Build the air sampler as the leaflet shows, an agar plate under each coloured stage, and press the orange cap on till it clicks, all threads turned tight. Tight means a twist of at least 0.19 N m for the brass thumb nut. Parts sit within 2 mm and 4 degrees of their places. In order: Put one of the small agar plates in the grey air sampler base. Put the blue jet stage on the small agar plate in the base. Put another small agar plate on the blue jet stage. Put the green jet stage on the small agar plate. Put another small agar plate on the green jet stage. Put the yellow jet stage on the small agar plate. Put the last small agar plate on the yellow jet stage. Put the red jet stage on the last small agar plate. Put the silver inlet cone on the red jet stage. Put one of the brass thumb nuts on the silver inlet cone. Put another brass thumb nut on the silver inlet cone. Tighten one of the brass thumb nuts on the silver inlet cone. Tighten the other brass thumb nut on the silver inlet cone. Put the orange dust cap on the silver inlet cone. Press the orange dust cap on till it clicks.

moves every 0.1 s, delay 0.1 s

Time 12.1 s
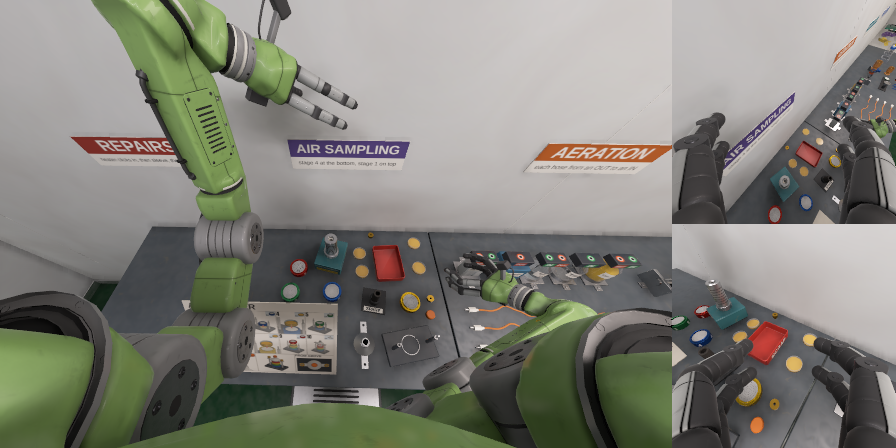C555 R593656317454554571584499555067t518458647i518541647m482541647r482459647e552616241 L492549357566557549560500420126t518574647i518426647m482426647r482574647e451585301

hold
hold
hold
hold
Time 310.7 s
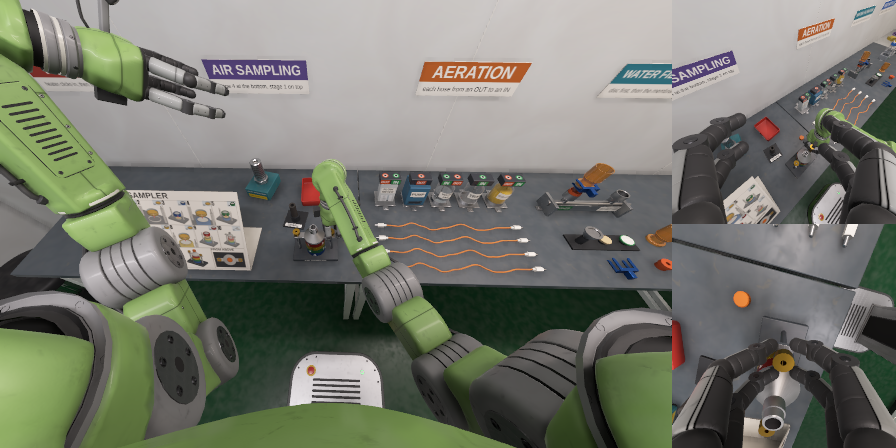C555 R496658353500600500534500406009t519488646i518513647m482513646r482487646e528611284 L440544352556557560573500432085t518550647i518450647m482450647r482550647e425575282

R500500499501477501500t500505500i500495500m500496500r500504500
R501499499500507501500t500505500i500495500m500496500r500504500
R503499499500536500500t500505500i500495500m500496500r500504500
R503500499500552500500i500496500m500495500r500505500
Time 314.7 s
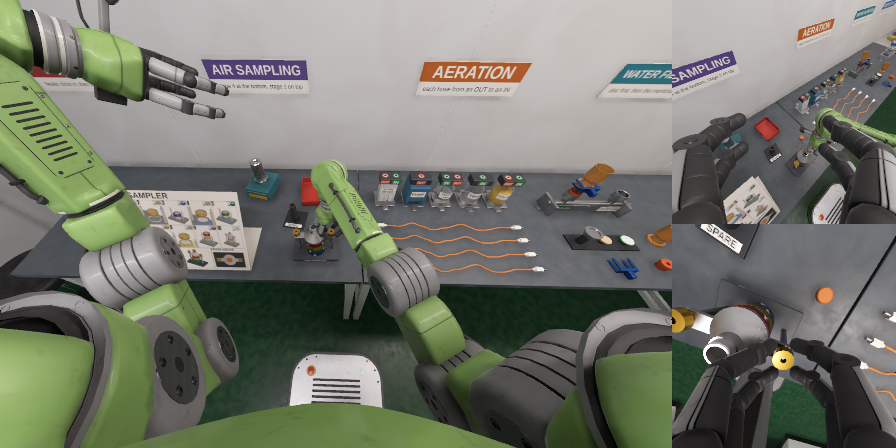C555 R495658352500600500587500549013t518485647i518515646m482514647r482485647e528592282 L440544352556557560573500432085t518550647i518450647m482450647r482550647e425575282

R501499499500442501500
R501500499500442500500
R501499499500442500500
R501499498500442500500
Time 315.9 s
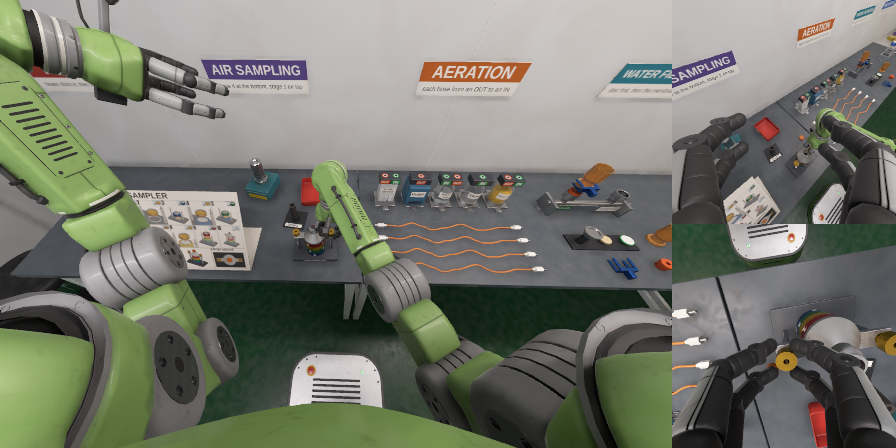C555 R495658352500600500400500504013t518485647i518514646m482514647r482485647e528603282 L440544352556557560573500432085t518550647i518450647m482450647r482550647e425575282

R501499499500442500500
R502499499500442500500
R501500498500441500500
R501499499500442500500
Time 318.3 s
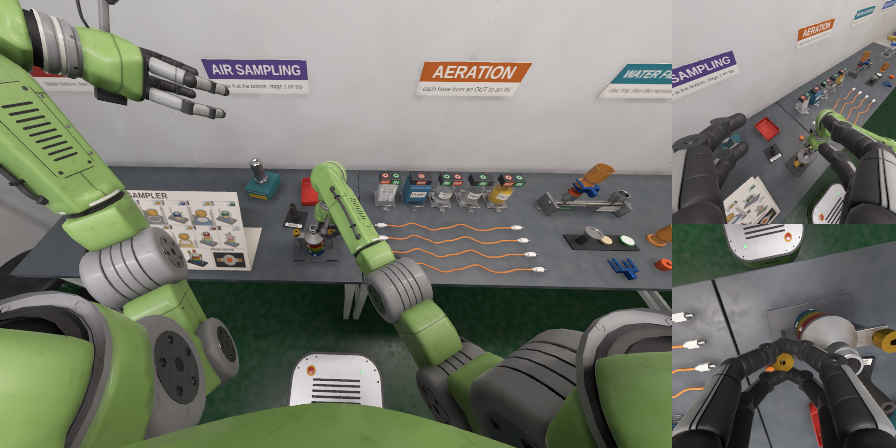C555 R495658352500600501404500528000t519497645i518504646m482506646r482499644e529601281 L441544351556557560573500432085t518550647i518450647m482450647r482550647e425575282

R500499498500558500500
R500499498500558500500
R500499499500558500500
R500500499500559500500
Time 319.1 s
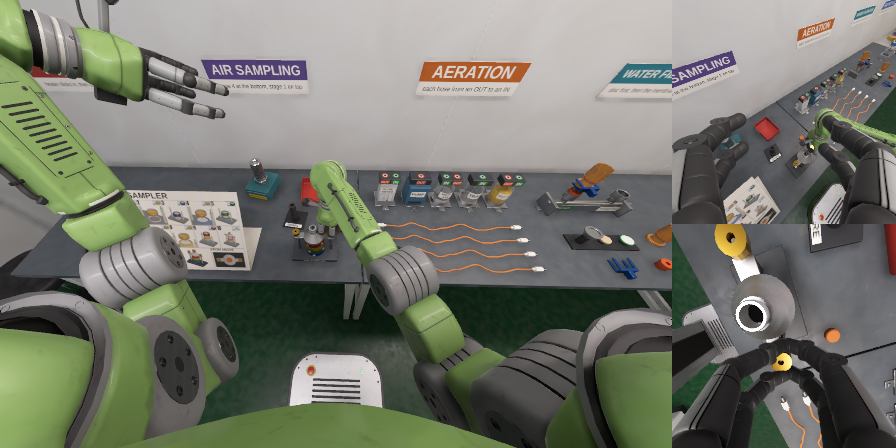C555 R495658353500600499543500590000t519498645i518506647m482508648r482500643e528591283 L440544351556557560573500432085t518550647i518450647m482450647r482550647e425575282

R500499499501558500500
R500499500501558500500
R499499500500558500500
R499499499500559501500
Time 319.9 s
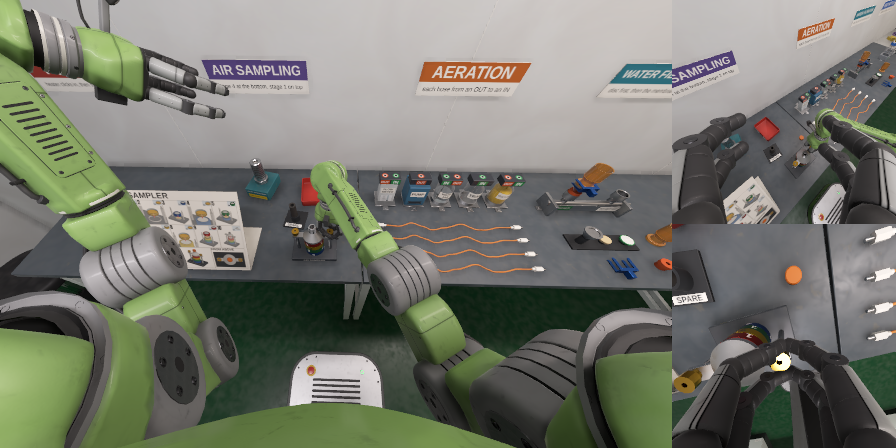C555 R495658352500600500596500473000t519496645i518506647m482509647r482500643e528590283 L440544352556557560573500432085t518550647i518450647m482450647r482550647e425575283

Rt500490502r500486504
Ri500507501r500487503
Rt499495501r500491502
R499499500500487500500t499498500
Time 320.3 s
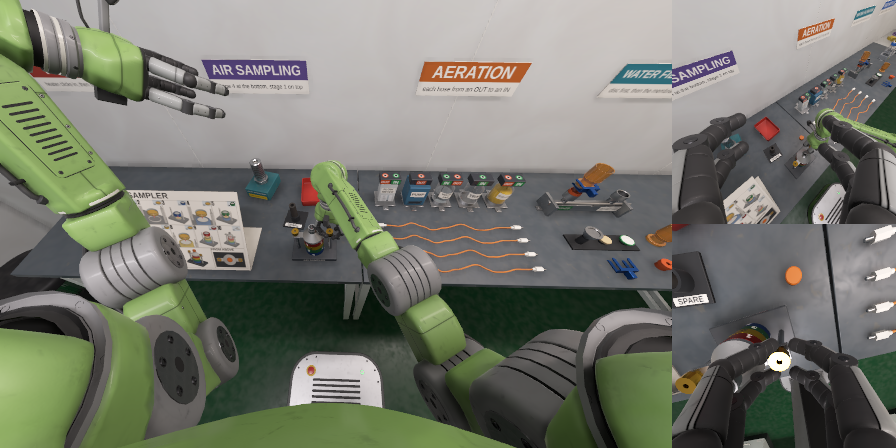C555 R495658352500600500596500473011t519486647i518513647m482514647r482487646e528590283 L440544352556557560573500432085t518550647i518450647m482450647r482550647e425575282

R497498500500463500500r500499500
R497498500500446501500t500501500r500501500
R499498500500441501500
R501499499500440500500
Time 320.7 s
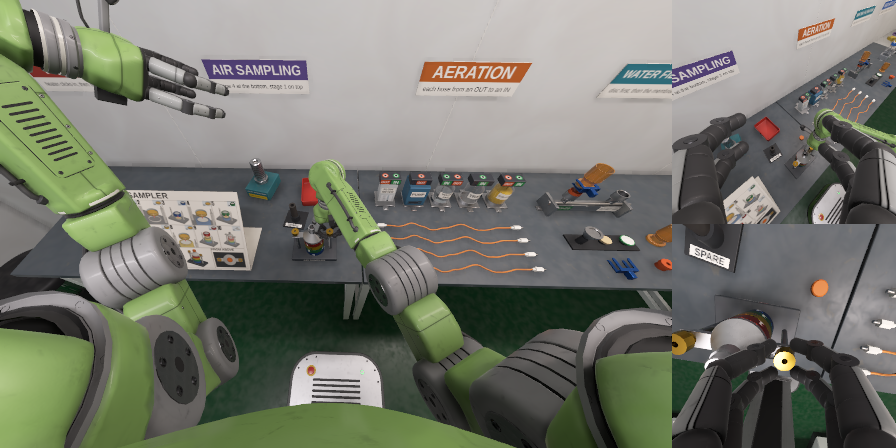C555 R494658353500600500595500530013t518485647i518514647m482514647r482485647e528591283 L440544352556557560573500432085t518550647i518450647m482450647r482550647e425575282

R501500498500440500500
R500499499500440500500t500494500i500505500m500505500r500495500
R501499499500440500500t500489500i500510500m500510500r500490500
R501499499500441500500i500510500m500510500
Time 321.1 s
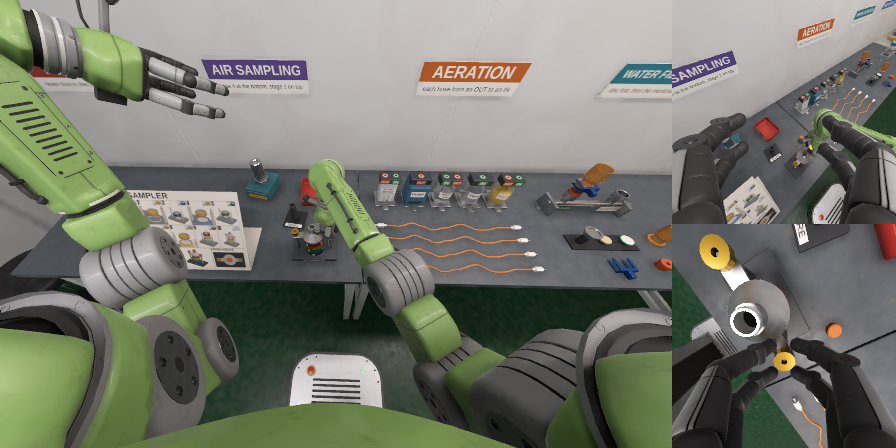C555 R494658353500600500537500593017t518483647i518516647m482516647r482483647e527595283 L440544352556557560573500432085t518550647i518450647m482450647r482550647e425575282

R501500499500441500500
R501499499500453500500
R501499499500477500500
R504500500
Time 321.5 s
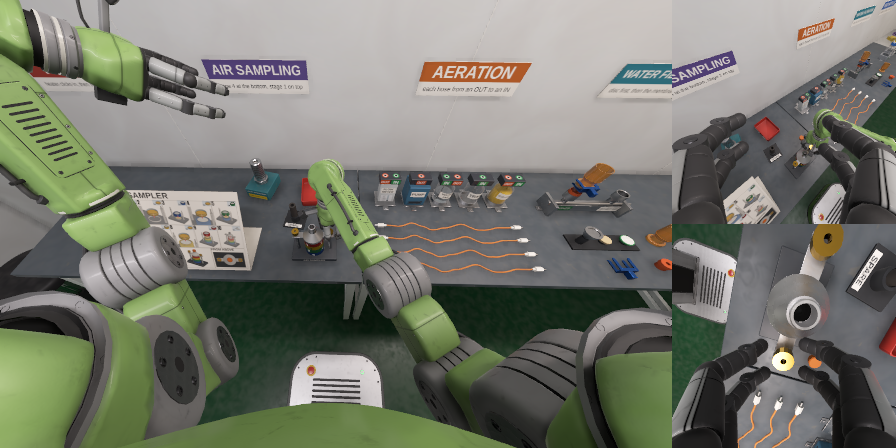C555 R494658353501600500464500593033t518475647i518525647m482525647r482476647e527598283 L440544352556557560573500432085t518550647i518450647m482450647r482550647e425575282

R508500501
R510501502t500506500i500495500m500495500r500505500
R510500502
R508500502i500495500m500495500r500505500
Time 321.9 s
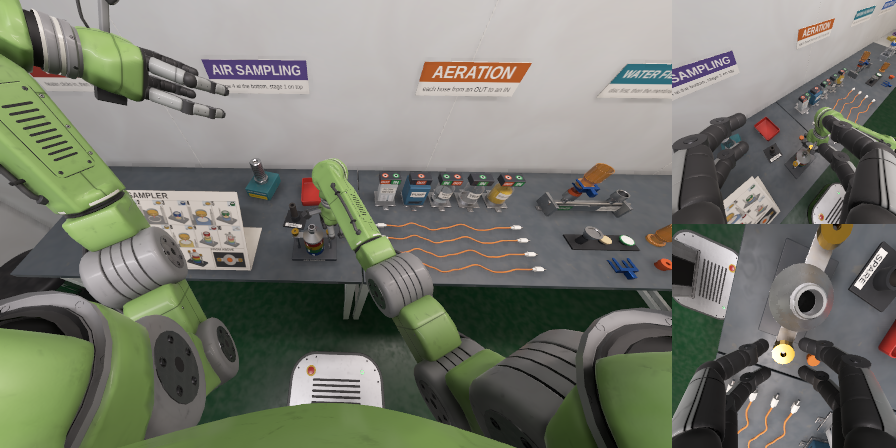C555 R497658354501600500463501593029t518478647i518523647m482523647r482477647e528598284 L440544352556557560573500432085t518550647i518450647m482450647r482550647e425575282

Rt500506500i500495500m500495500r500505500
R502500499t500501500i500495500m500495500r500505500
Ri500495500m500495500r500505500
Ri500499500m500495500r500505500
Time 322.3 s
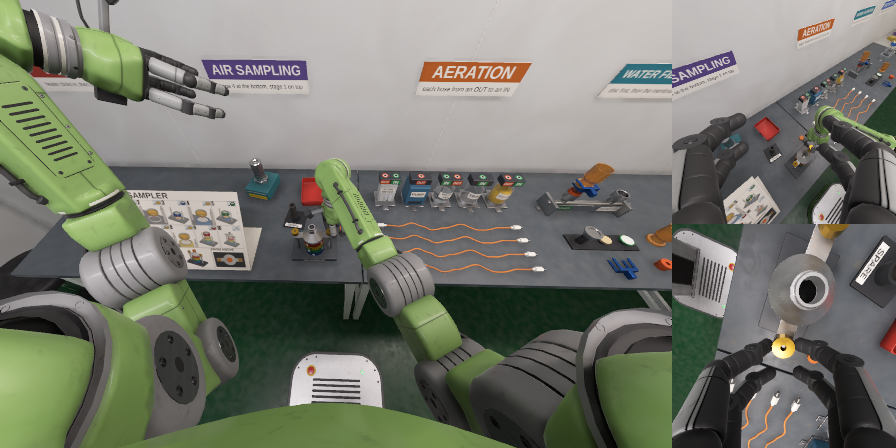C555 R498658354501600500463500593022t518481647i518519647m482517647r482483647e529599284 L440544352556557560573500432085t518550647i518450647m482450647r482550647e425575282

Rm500495500r500505500
R502499498500503500500m500495500r500505500
R502499497500510500500t500513495i500481493m500485493r500515493
R502500496500517500500t500525489i500465482m500470482r500530482
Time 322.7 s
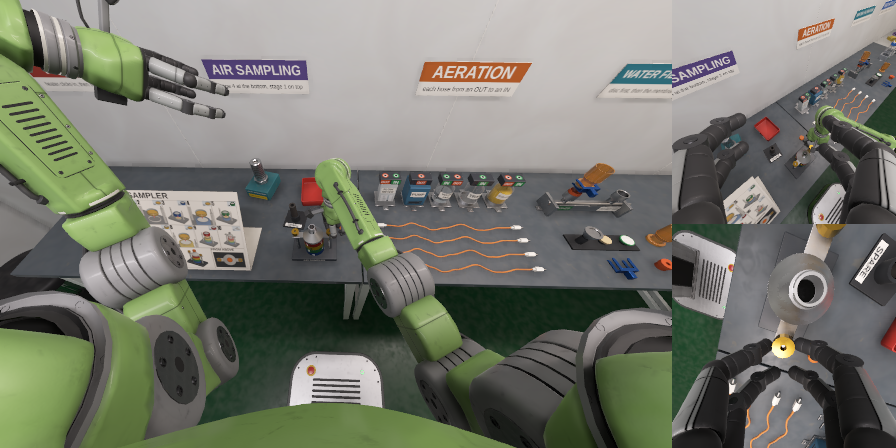C555 R498658354501600500467501594022t518481647i518519647m482512647r482489647e529599284 L440544352556557560573500432085t518550647i518450647m482450647r482550647e425575282

R502499496500524500500t500532482i500454470m500463472r500537472
R501499495501529500500m500467476r500533476
R501499494501532500500t501532482
R500499494500533501500
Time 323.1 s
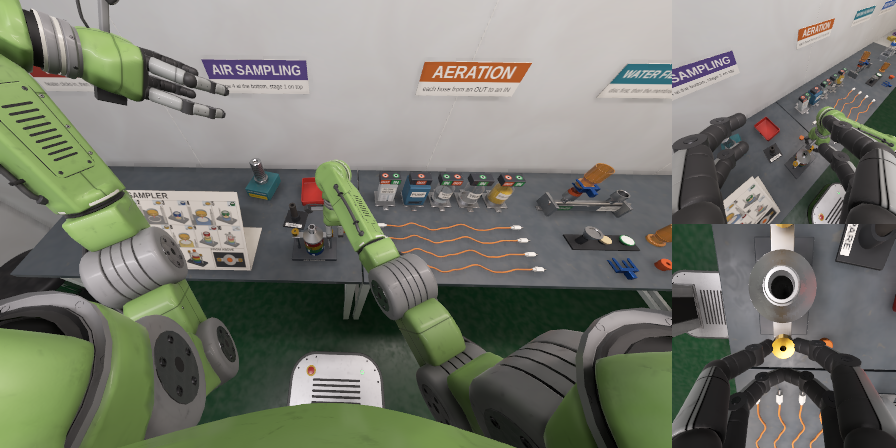C555 R498658353501600500504500600017t518483646i518516647m482505643r482495643e530597282 L440544352556557560573500432085t518550647i518450647m482450647r482550647e425575282

R500499494500533501500
R499499494500533500500
R498498494500534500500
R498498495500532500500
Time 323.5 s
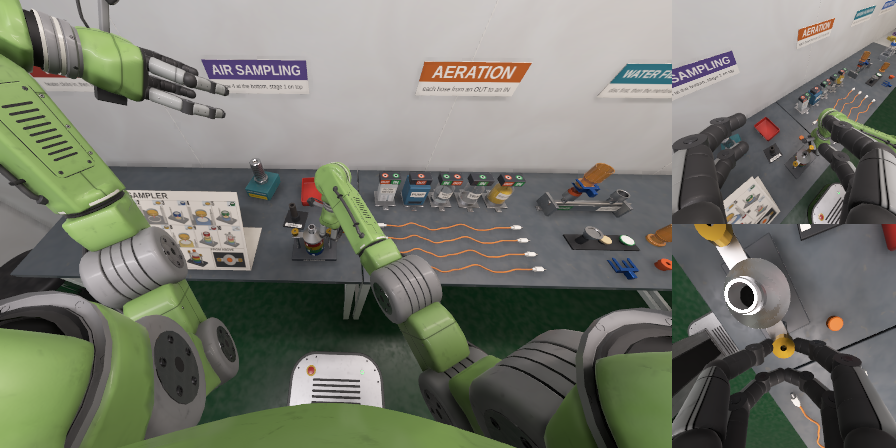C555 R498658351500600500550500586017t518483646i518517647m482505643r482495643e530595280 L440544352556557560573500432085t518550647i518450647m482450647r482550647e425575282

R498499496500530500500
R498499496500525500500
R498499497500520500500
R499499498500513500500
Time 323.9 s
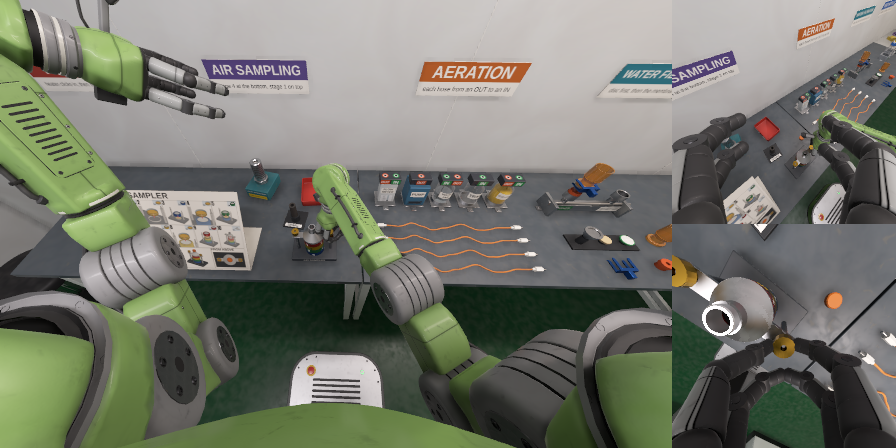C555 R496658349500600499581500559017t518483646i518517647m482505643r482495643e530593280 L440544352556557560573500432085t518550647i518450647m482450647r482550647e425575282

Re501522500
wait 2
Rt500517493i500475488m500482490r500518490
Rt500499500i500499500m500499500r500501500
Ri500501500m500501500r500499500
Rt500498500i500501500m500501500r500499500
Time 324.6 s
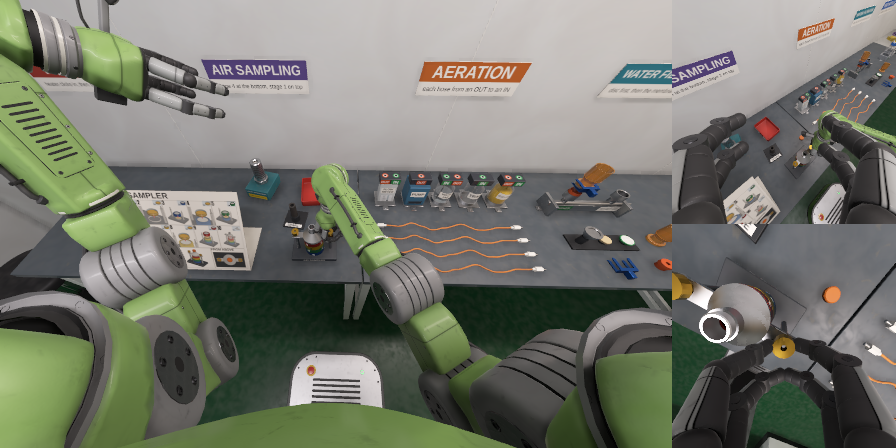C555 R496658349501600499585500553019t518483646i518518647m482506643r482495643e529592280 L440544352556557560573500432085t518550647i518450647m482450647r482550647e425575282

Ri500501499m500501499r500499499
Rt500498500i500501500m500502500r500498500
Rt500494500i500505500m500511502r500489502
Ri500505500m500513503r500487503
Rt500497500i500503499m500512502r500487502
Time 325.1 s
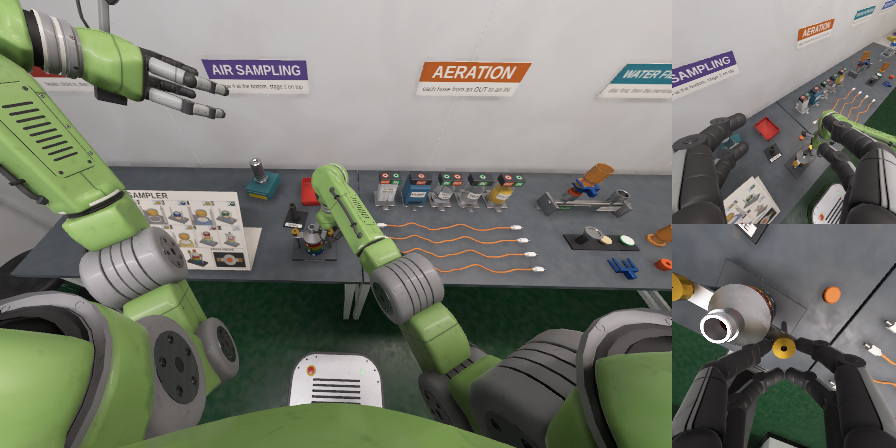C555 R496658349500600499585500553026t518479646i518521647m482510644r482491644e529592280 L440544352556557560573500432085t518550647i518450647m482450647r482550647e425575282

Rt500501500m500508501r500492501
Rr500495501
Rm500503501
hold
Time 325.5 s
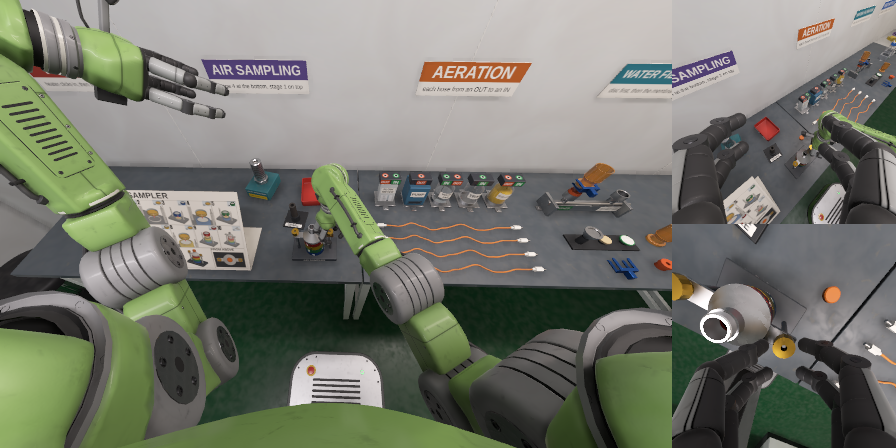C555 R496658349500600499585500553031t518477646i518524646m482522646r482478646e529592280 L440544352556557560573500432085t518550647i518450647m482450647r482550647e425575282

hold
R504499501500478501500
R507499503501455501500
R507499505501445501500
R505500506500444500500
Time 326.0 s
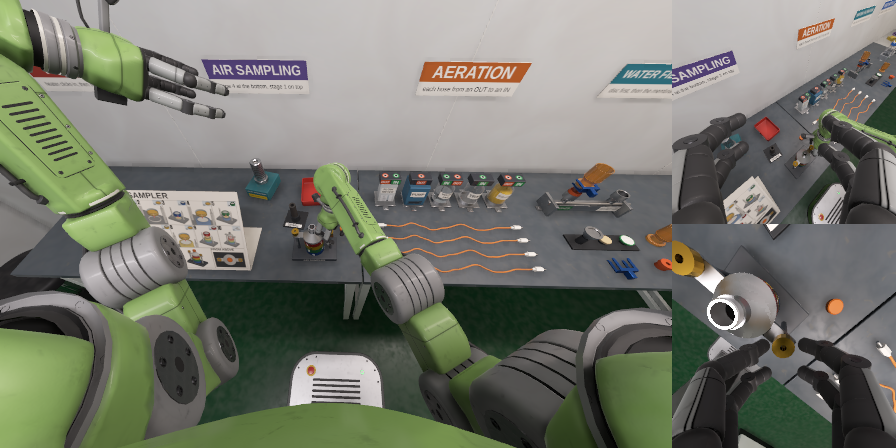C555 R497658350500600500564500577031t518477646i518524646m482524647r482477647e530593280 L440544352556557560573500432085t518550647i518450647m482450647r482550647e425575282

R503499507500445500500
R501499507500445500500
R499499507500445500500
R498499507500445500500t500503500i500498500m500497500r500503500
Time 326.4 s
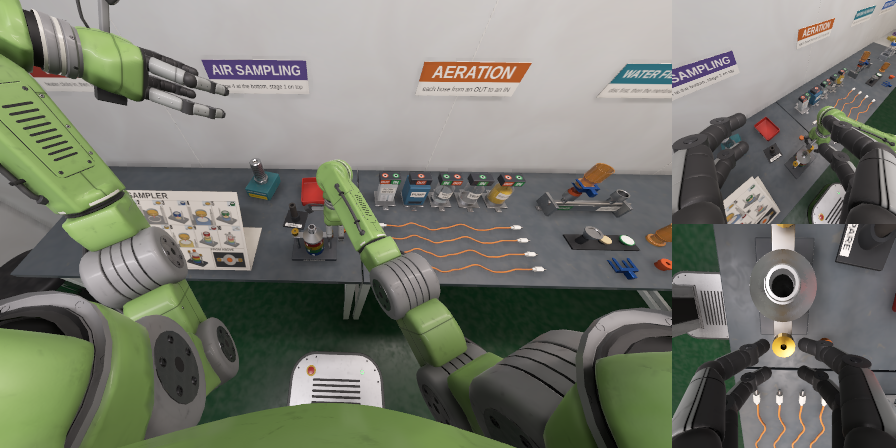C555 R498658353500600500487500599031t518477646i518524646m482524647r482477647e530596283 L440544352556557560573500432085t518550647i518450647m482450647r482550647e425575282

R497499506500445500500t500505500i500496500m500495500r500505500
R496500504500449500500m500495500
R497499502500468501500t500505500i500496500m500495500r500505500
R499499500500488501500t501500500i500496500m500495500r500505500
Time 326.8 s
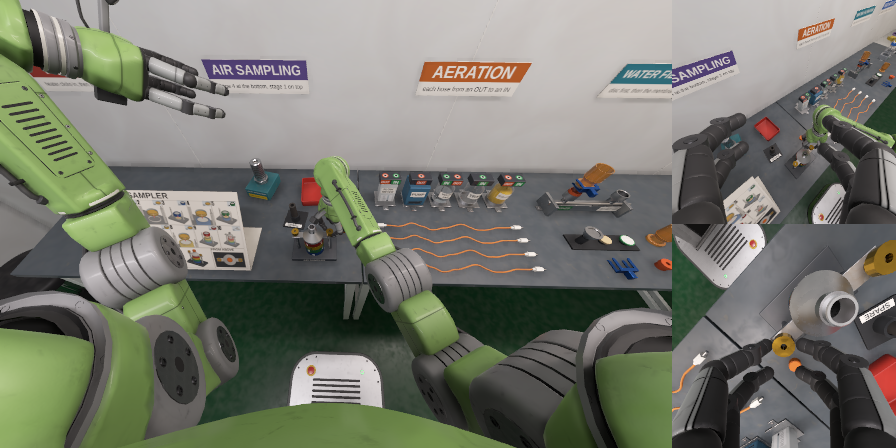C555 R497658356500600499420501560024t518481647i518521646m482520647r482481647e528598286 L440544351556557560573500432085t518550647i518450647m482450647r482550647e425575282

Ri500496500m500495500r500505500
Rt500499500i500501500m500495500r500505500
Rm500495500r500505500
R502499498500501500500t500502499i500498499m500499499r500501499
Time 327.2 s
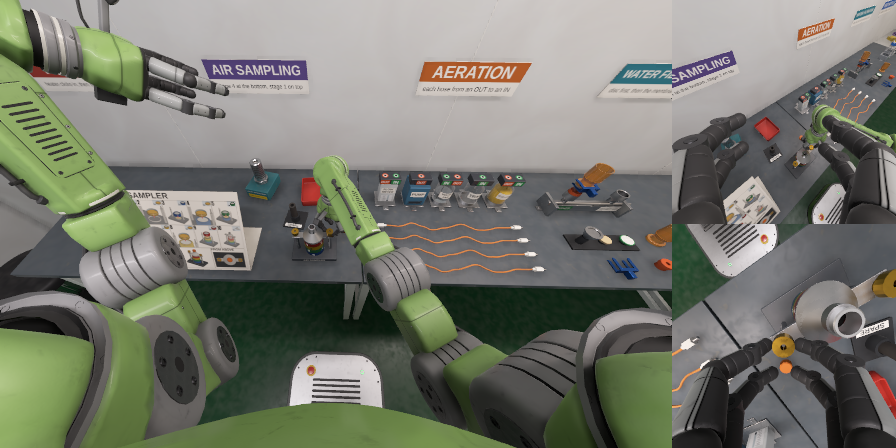C555 R496658357500600499414500551023t519480647i518519647m482515647r482486647e528599286 L440544351556557560573500432085t518550647i518450647m482450647r482550647e425575282

R502499498500508500500t500514495i500481493m500483492r500516492
R503499498500516500500t500526488i500464482m500469481r500531481
R504499497500523500500t500532483i500456473m500462473r500538473
R505499496501529500500m500467476r500533476
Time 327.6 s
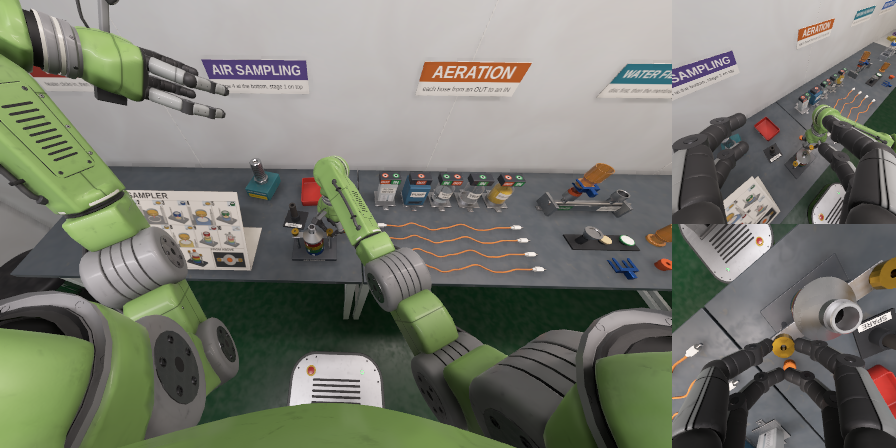C555 R497658356500600499420500561019t518483646i518517646m482505643r482495643e528598286 L440544351556557560573500432085t518550647i518450647m482450647r482550647e425575282

R505499495501533500500
R504499494500535500500
R503499494500536500500
R503499493500536500500
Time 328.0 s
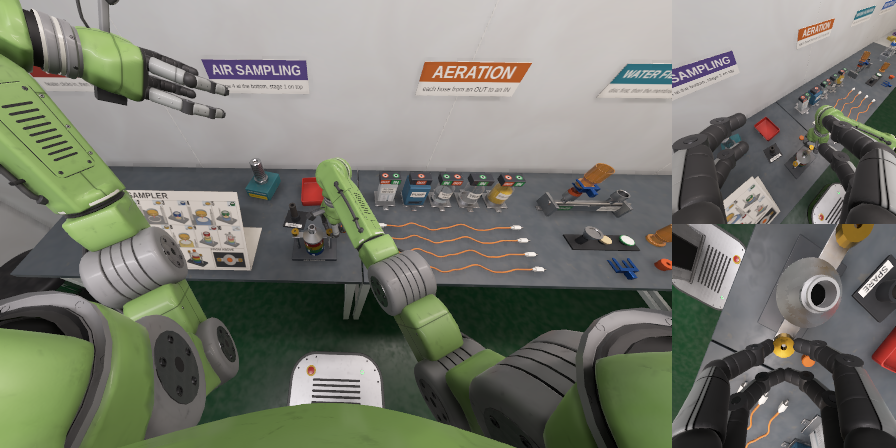C555 R498658355500600500456500590017t518484646i518517646m482505643r482496642e529596284 L441544351556557560573500432085t518550647i518450647m482450647r482550647e425575282

R502499493500536500500
R501499493500536500500
R500499493500537500500
R500499493500537500500
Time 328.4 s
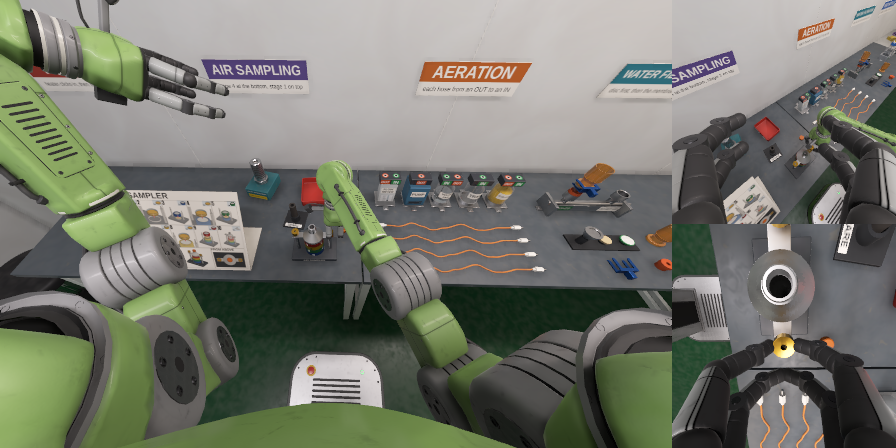C555 R498658352500600500508500600017t518484646i518517646m482505643r482496642e530594281 L440544351556557560573500432085t518550647i518450647m482450647r482550647e425575282

R499499494500537501500
R498499494500536501500
R498499495500534500500
R498499495500531500500
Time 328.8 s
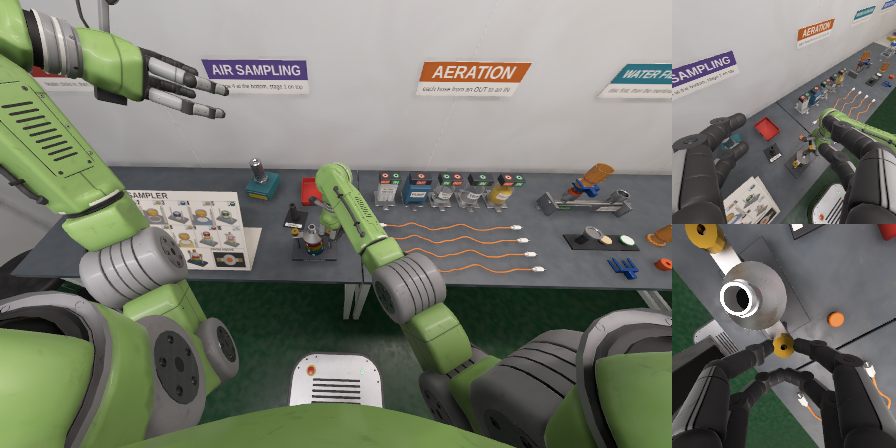C555 R498658350499600500558500582017t517484646i518517646m482505643r482496642e530592280 L440544352556557560573500432085t518550647i518450647m482450647r482550647e425575282

R498499496500525500500
R499499497500519500500
R500499498500511500500
hold
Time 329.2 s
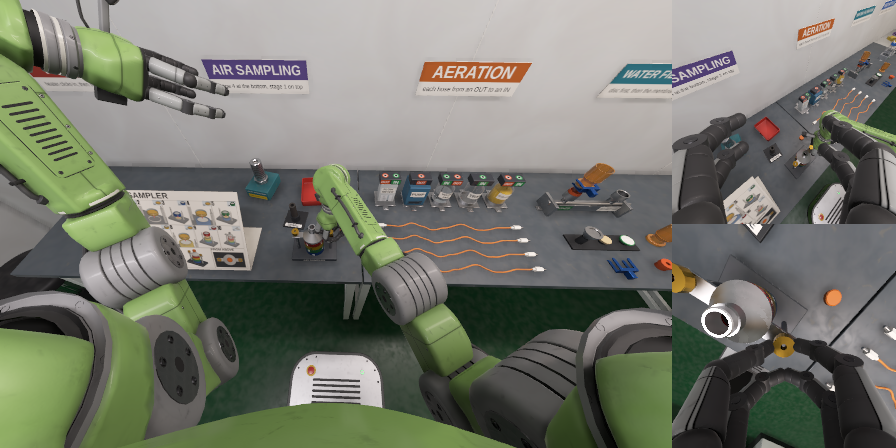C555 R496658349500600500584500555017t517484646i518517646m482505643r482496642e530590279 L440544352556557560573500432085t518550647i518450647m482450647r482550647e425575282

hold
Rt501524488i499466482m500474484r500526484
Rt500508497i500487496m500490496r500510496
Rt500499500i500500501m500501500r500499500
Rt500499500i500501500
Rt501499499i500502499m500501499r500499499
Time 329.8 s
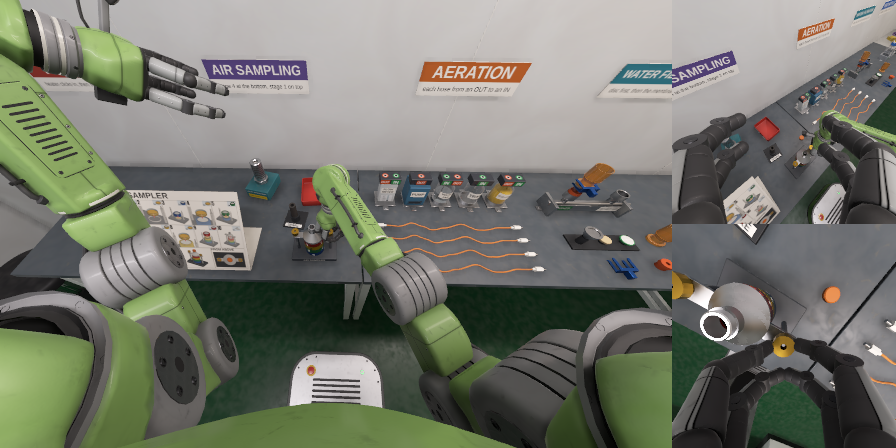C555 R496658349500600500585500552019t517482646i518518646m482506644r482494644e530590279 L440544352556557560573500432085t518550647i518450647m482450647r482550647e425575282

Rt500499499i500502499m500501499r500499499
Rt501495500i500505500m500507501r500493501
Rt501493500i500506500m500512502r500487502
Rt501495501i500504501m500513503r500487503
Rt501500500i500501500m500510502r500490502
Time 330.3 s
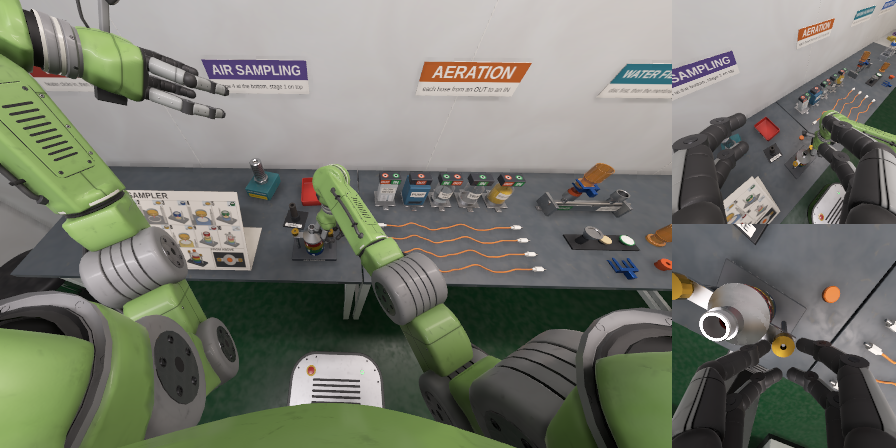C555 R496658349500600500585500552030t518477646i518523646m482512644r482488644e530590279 L440544352556557560573500432085t518550647i518450647m482450647r482550647e425575282

Rr500494502
Rt500502500i500499500m500503501
Rm500502501r500498501
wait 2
R501494499500498500500
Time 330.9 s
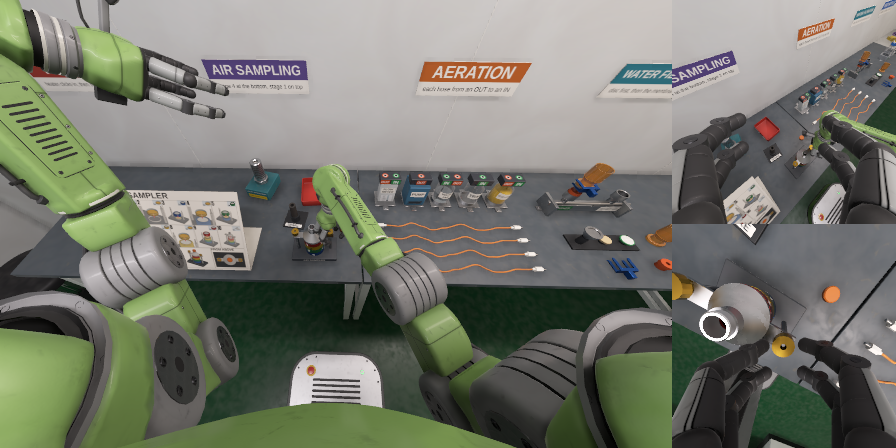C555 R496658349500600500585500552031t518477646i518524646m482523647r482477647e530590279 L440544352556557560573500432085t518550647i518450647m482450647r482550647e425575282

R501489499500495500500
R502486500500487500500
R503485501500478500500
R502483503500468500500
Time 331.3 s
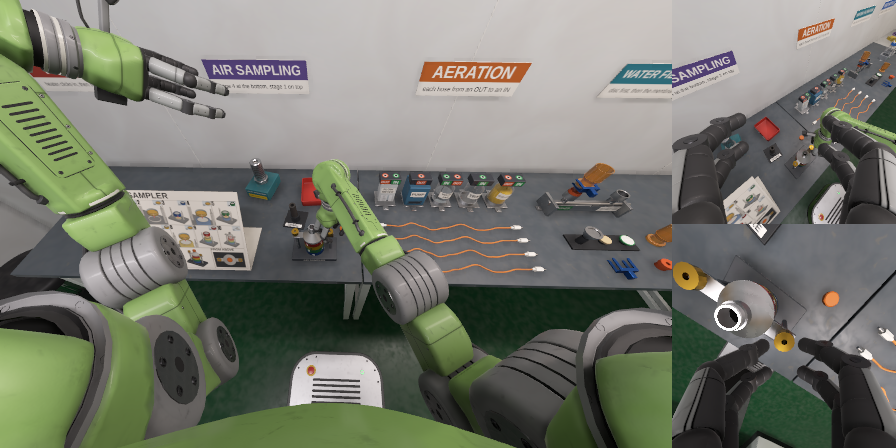C555 R497654349500600500577500563031t518477646i518524646m482523647r482477647e530589279 L440544352556557560573500432085t518550647i518450647m482450647r482550647e425575282

R500482504500461501500
R497482505500455501500
R494484506500451500500
R491487507500449500500
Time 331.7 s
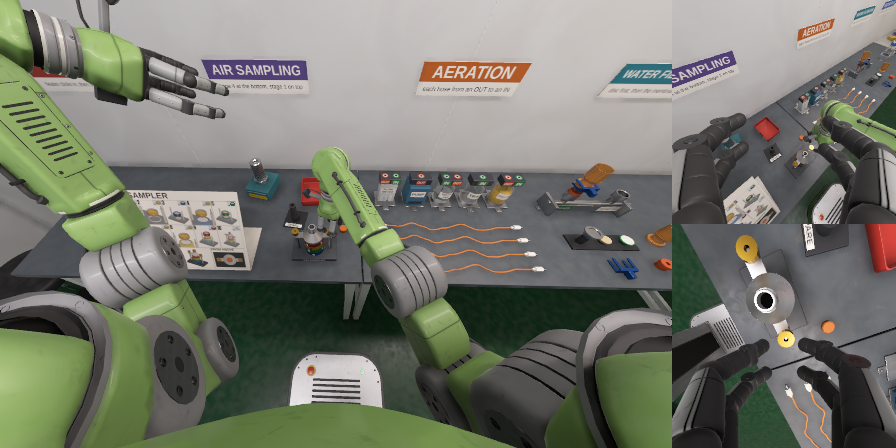C555 R496647352499600500527500596031t518477646i518524646m482523647r482477647e529588281 L440544352556557560573500432085t518550647i518450647m482450647r482550647e425575282

R489489507500450500500
R486491506501450500500
R485493506501449500500
R483495505500449500500
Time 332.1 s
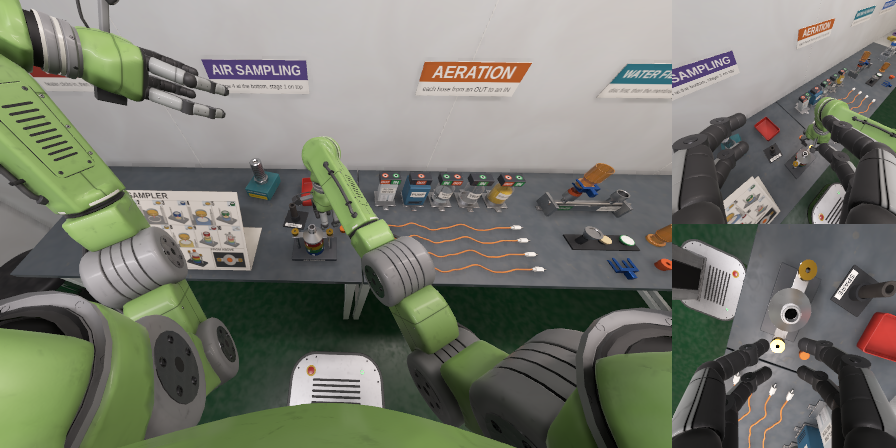C555 R490643355500600500454500589031t518477646i518524646m482523647r482477647e526587285 L440544352556557560573500432085t518550647i518450647m482450647r482550647e425575282

R482496504500450500500
R480498503500450501500
R480498502500450501500
R479499500500449500500
